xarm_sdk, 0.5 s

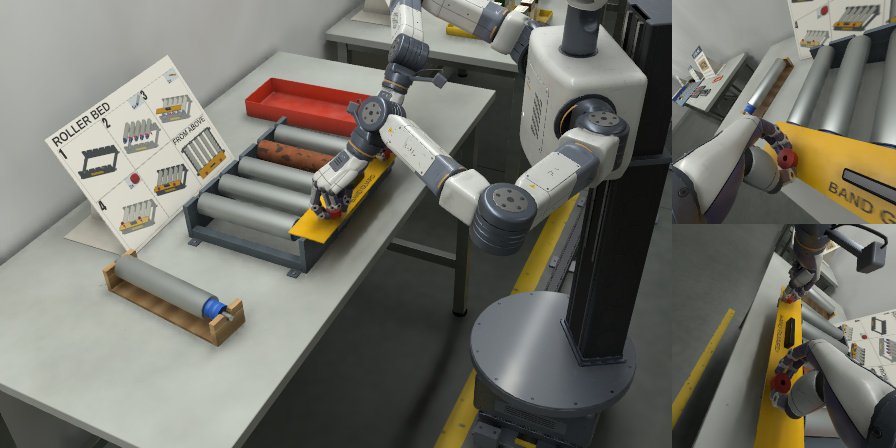R 468 10 112, 0 -1 -100, 74 67 -1, 22, tips 17 27 124, 25 64 125, 5 65 125, -10 42 57, -22 41 52. L 594 214 112, 0 -1 -100, -95 -31 0, 23, tips 15 -27 124, 24 -66 125, 6 -66 125, -10 -43 56, -22 -42 51. Base. Camera 630 1476 1032, -2 -80 -60, -100 7 -5
right.set_servo_cartesian([467.8, 10.4, 112.2, -179.4, 0.5, 132.3])
right.set_gripper_position(196)
right.move_thumb(17.1, 27.3, 123.7)
right.move_index(25.2, 63.9, 125.0)
right.move_middle(5.3, 65.0, 124.5)
right.move_ring(-9.7, 42.4, 56.6)
right.move_little(-21.9, 41.4, 51.7)
left.set_servo_cartesian([594.3, 214.3, 111.9, 179.9, -0.5, -71.7])
left.set_gripper_position(207)
left.move_thumb(15.0, -27.2, 124.3)
left.move_index(23.9, -65.6, 125.3)
left.move_middle(6.3, -65.6, 124.7)
left.move_ring(-9.9, -42.6, 56.2)
left.move_little(-21.9, -41.6, 51.1)
base.move(0.0, 0.0, 0.0)

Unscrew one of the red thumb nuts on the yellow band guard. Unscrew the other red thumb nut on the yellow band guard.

right.set_servo_cartesian([469.8, 9.2, 115.5, -180.3, -0.1, 154.1])
right.set_gripper_position(69)
right.move_thumb(15.2, 47.7, 117.4)
right.move_index(22.3, 51.9, 121.8)
right.move_middle(6.1, 54.8, 121.2)
right.move_ring(-10.7, 43.4, 55.6)
right.move_little(-21.9, 41.4, 50.7)
left.set_servo_cartesian([594.3, 214.3, 115.2, 180.2, -0.1, -49.7])
left.set_gripper_position(79)
left.move_thumb(18.3, -49.4, 117.2)
left.move_index(22.2, -53.8, 122.0)
left.move_middle(6.1, -56.3, 121.3)
left.move_ring(-10.1, -42.1, 56.6)
left.move_little(-21.5, -41.6, 51.3)
base.move(-0.1, -0.1, 0.0)
